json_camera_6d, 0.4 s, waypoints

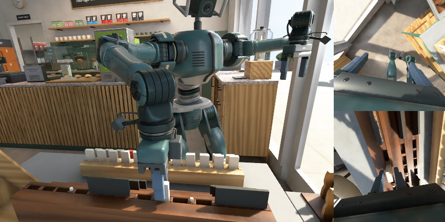R -12 158 368, 5 95 30, 16 -30 94, 26. L 522 -148 740, 5 95 30, -91 17 -39, 110. Base. Camera 414, -5 -95 -30
{"right": {"position": [-0.012, 0.158, 0.368], "rotation": [-0.985, 0.002, 0.174, 0.165, -0.303, 0.939], "gripper": 0.026}, "left": {"position": [0.522, -0.148, 0.740], "rotation": [0.417, 0.257, -0.872, -0.908, 0.166, -0.385], "gripper": 0.110}, "base": [0.000, 0.000, 0.000]}

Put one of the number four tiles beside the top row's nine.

{"right": {"position": [-0.016, 0.125, 0.367], "rotation": [-0.985, -0.001, 0.172, 0.165, -0.300, 0.939], "gripper": 0.026}, "left": {"position": [0.522, -0.148, 0.740], "rotation": [0.417, 0.257, -0.872, -0.908, 0.166, -0.385], "gripper": 0.110}, "base": [0.000, 0.000, 0.000]}
